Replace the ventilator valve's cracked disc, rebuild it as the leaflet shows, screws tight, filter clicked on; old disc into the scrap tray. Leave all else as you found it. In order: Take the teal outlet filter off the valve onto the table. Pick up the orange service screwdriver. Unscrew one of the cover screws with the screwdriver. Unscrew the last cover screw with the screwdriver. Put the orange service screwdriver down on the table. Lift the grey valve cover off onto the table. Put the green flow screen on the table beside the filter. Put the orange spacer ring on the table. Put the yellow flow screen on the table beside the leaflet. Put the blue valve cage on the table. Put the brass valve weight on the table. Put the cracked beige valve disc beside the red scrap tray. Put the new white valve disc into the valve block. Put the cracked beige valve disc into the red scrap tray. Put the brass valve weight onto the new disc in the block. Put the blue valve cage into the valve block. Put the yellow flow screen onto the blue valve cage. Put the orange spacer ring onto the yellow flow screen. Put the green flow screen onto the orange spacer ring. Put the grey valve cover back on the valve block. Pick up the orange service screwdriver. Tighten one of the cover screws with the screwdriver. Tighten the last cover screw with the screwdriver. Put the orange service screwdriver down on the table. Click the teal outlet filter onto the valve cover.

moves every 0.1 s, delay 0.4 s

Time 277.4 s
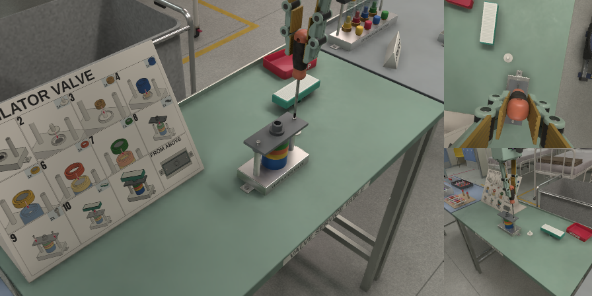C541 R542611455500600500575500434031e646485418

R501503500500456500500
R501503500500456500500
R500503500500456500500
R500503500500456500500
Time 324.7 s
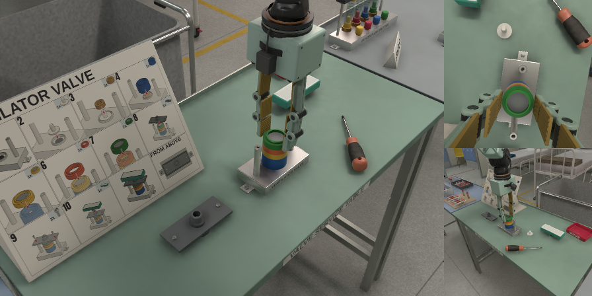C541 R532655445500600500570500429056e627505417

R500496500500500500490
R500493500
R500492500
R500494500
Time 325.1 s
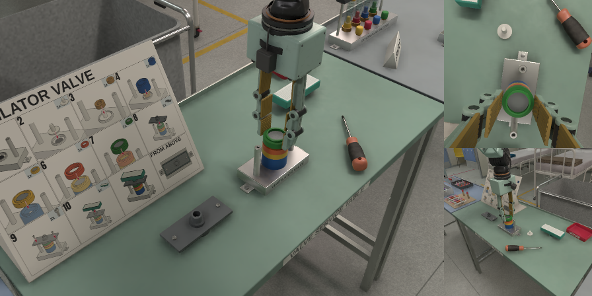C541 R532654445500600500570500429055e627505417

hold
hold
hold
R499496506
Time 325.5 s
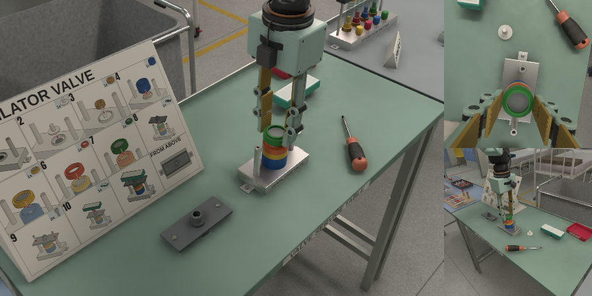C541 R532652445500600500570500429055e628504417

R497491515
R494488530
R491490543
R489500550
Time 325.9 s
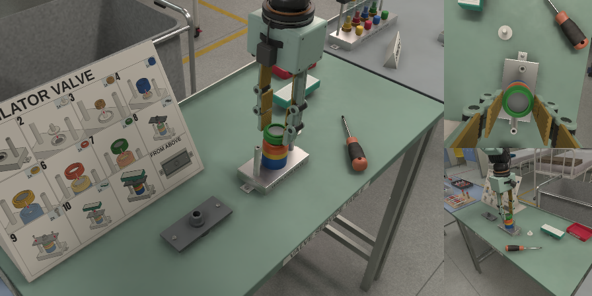C541 R532651446500600500570500429055e628504417

R490512551
R490524549
R490529548
R490532547
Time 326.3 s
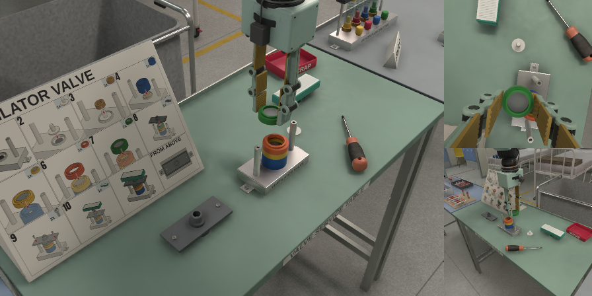C541 R529647461501600499570499429055e627509426

R490532547
R491533546
R491532542
R494529528
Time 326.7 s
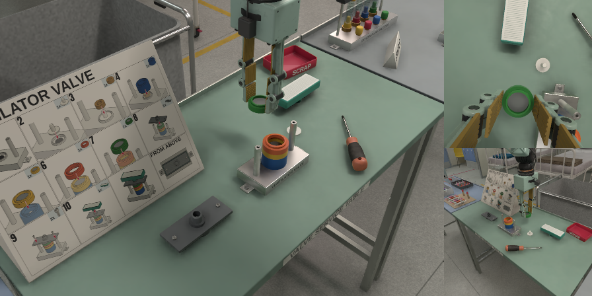C541 R525657480501600499570498429055e622524438

R497525515
R499519505
R499513501
R499506500
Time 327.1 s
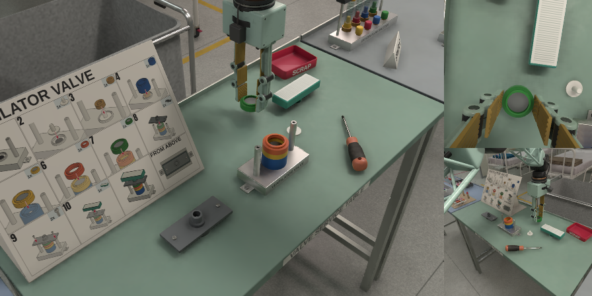C541 R521670497501600498570498429055e618541449

R500502499
hold
hold
R500501500500500500519
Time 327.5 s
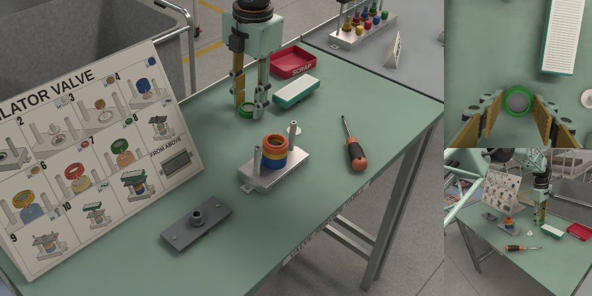C541 R521676498500600500570500429055e617543449

hold
hold
hold
hold
hold
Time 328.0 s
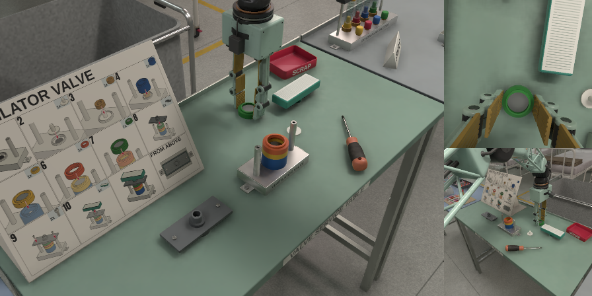C541 R521676498500600500570500429055e617543449

hold
hold
R500493500
R500484499
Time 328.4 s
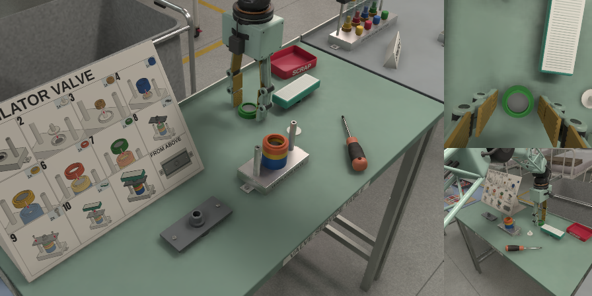C541 R521676498500600500570500429074e617543449

R502473491
R504467481
R506466469
R508468461
R509471456
R509471455
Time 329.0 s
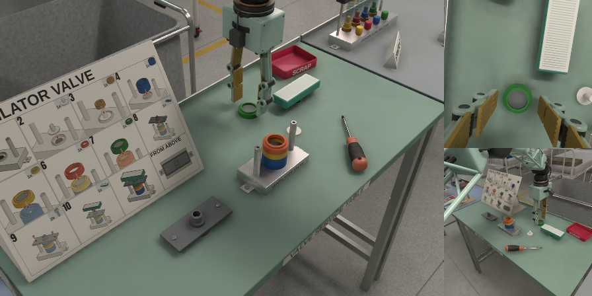C541 R521669496500600500570500429074e619535446

R510471455
R510475454
R510484452
R510495450
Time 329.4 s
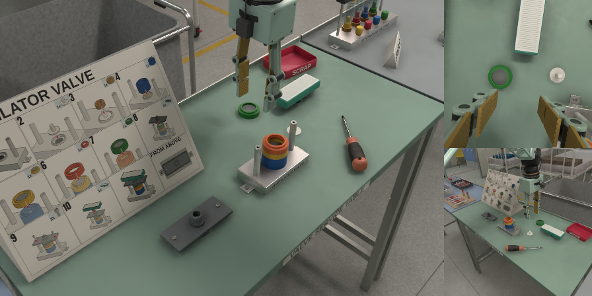C541 R525655479499600501570501429074e624518435

R509506455
R508509462
R505509474
R503506484
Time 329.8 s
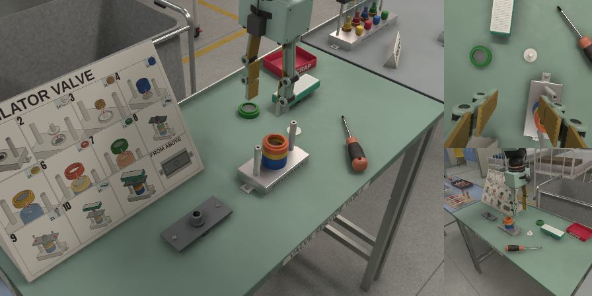C541 R529647460499600501570502429074e628506423

R501502493
hold
hold
hold
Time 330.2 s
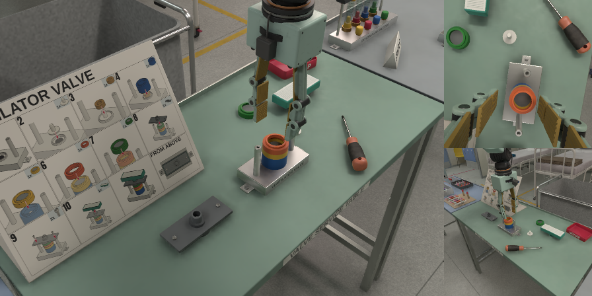C541 R532650446500600501570501429074e628503417

R500505500
R500510500
R500517499
R500519499500500500492
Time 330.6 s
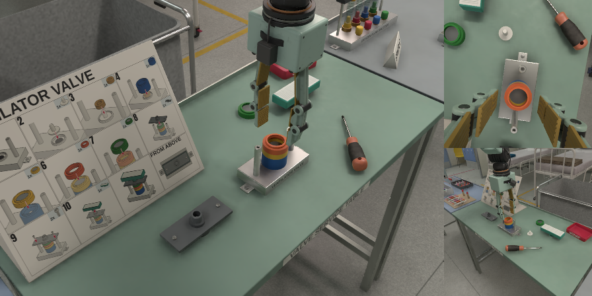C541 R532650445500600500570500429074e628503417

R500517499
R500511500500500500486
hold
hold
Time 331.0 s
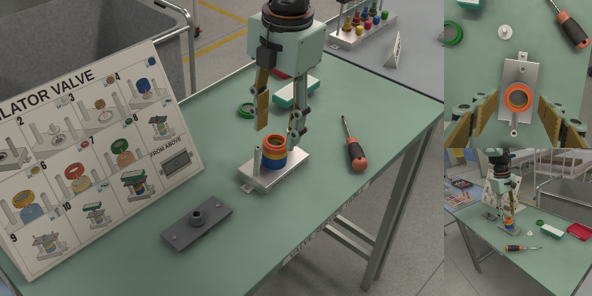C541 R532655445500600500570500429074e626506417

R500498500
R500498500500500501494
R500498500
R501498500500500500497
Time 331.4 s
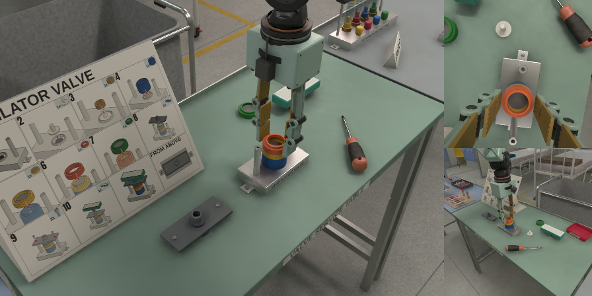C541 R532659445500600500570500429060e625507418

R500498500
R500498500500500500492
R500497500
R500495500500500500490
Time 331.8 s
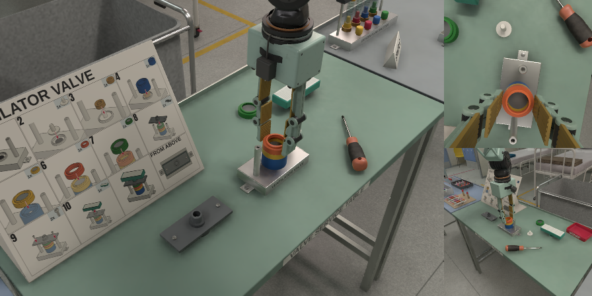C541 R532658445500600500570500429055e626506418

R500493500
R500492500
R500494500
hold
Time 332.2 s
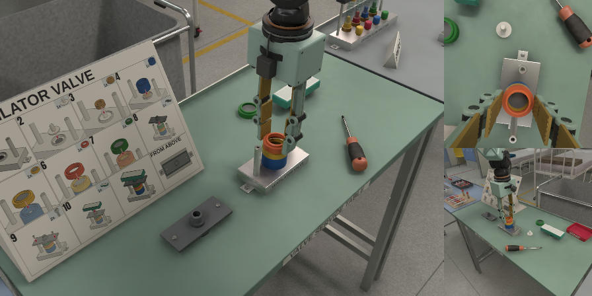C541 R532657445500600500570500429055e626506417

hold
hold
R499494497
R498487492
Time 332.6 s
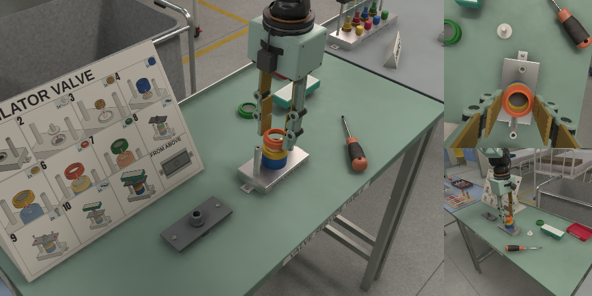C541 R532654445500600500570500429055e627505417

R497479480
R495477469
R492483457
R491494452
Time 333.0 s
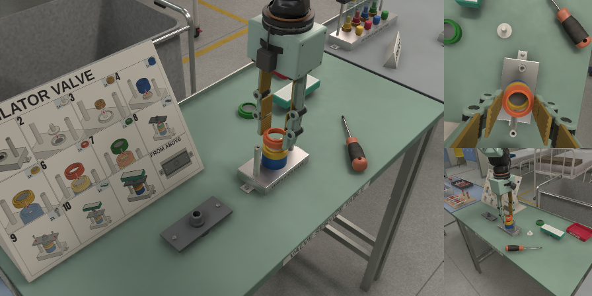C541 R532652443500600500570500429055e628504416

R491506455
R493513463
R495527473
R496541480
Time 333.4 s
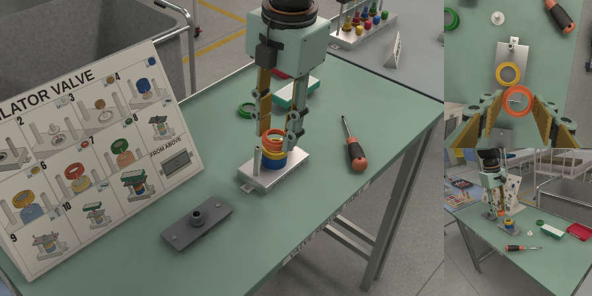C541 R529645428500600501570501429055e628500406

R497548484
R498546487
R498539492
R499530496
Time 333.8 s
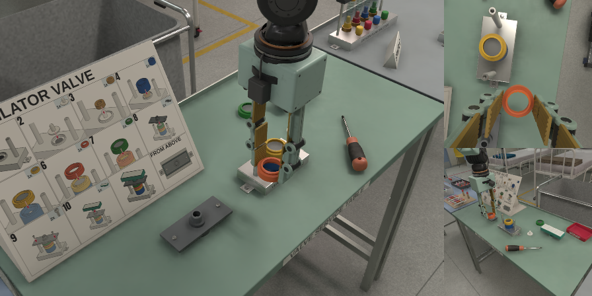C541 R527656415501600501570500429055e623505400

R500519499
R501512499
R500506500
hold
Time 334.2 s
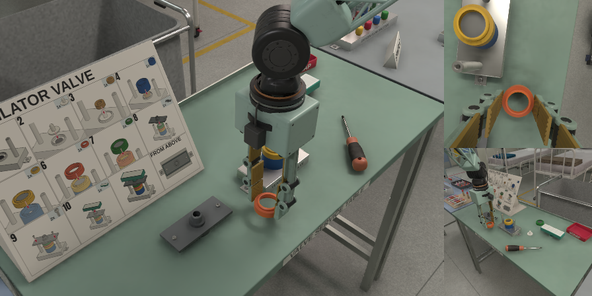C541 R526672411501600500570500429055e617514399

hold
R500500500500500500519
hold
hold
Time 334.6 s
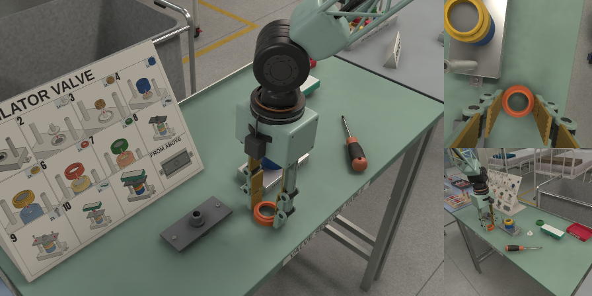C541 R526675411500600500570500429055e616515399

hold
hold
hold
hold
hold
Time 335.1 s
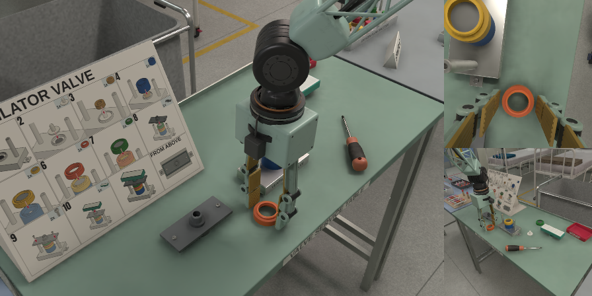C541 R526676411500600500570500429074e616515399

R500493500
R500484501
R501468503
R502457507
R502450512
R503451518
R505462529
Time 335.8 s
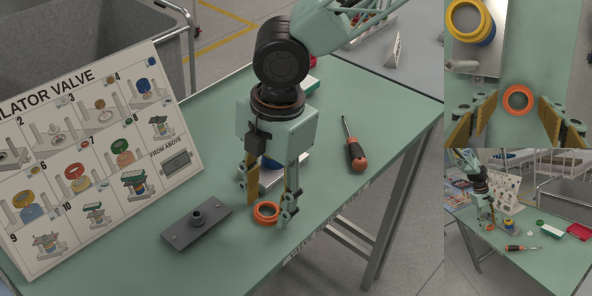C541 R526671411500600500570500429074e618511399

R507474539
R508490548
R509503550
R508513544
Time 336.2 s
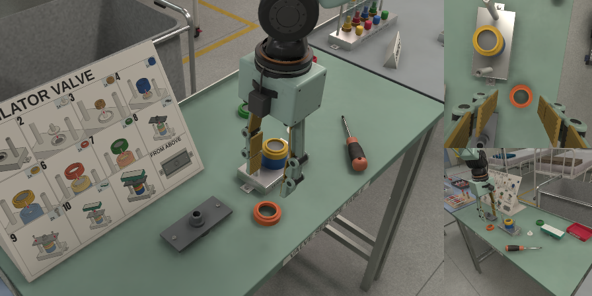C541 R527652417499600500570501429074e626501402

R506517535
R504515523
R503510515
R502505506
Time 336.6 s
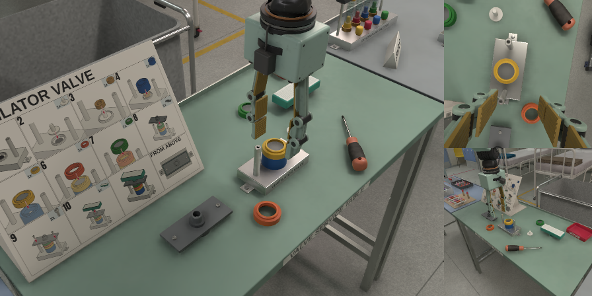C541 R531648436500600499570500429074e628502413

hold
hold
hold
R499504499
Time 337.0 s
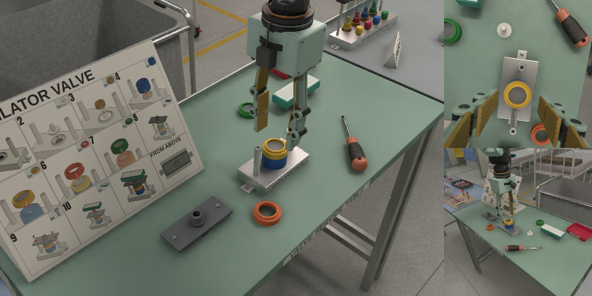C541 R532653445500600499570499429074e627505418

R499509499
R500516499
R500519499500500500492
R500517500
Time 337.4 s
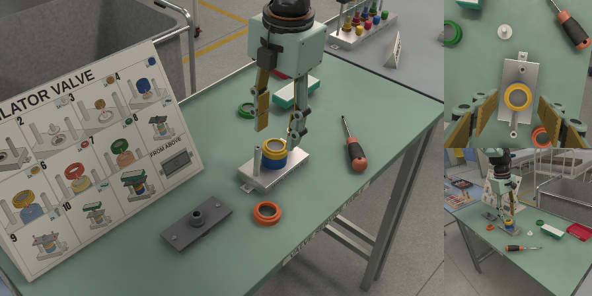C541 R532654445500600500570500429074e627505417

R500511500500500500486
hold
R500500500
R500498500
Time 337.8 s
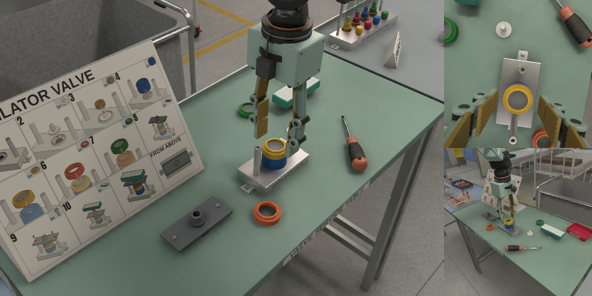C541 R532660445500600500570500429074e625508418

R500498500500500500494
R500498500
R500498500500500500497
R500498500
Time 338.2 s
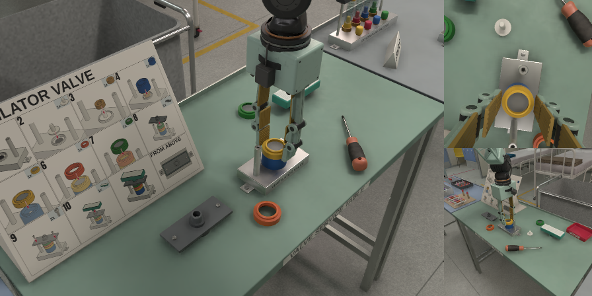C541 R532662445500600500570500429060e624509418

R500498500500500500492
R500497500
R500495500500500500490
R500493500
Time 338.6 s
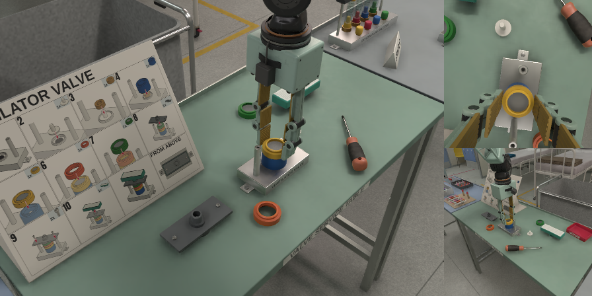C541 R532661445500600500570500429055e625508418

R500492500
R500494500
hold
hold
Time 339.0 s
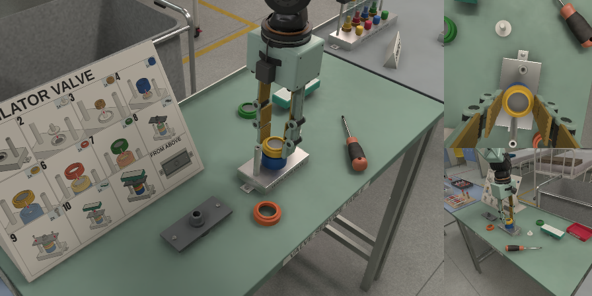C541 R532660445500600500570500429055e625507418

R494495502
R485491506
R470489512
R457493518
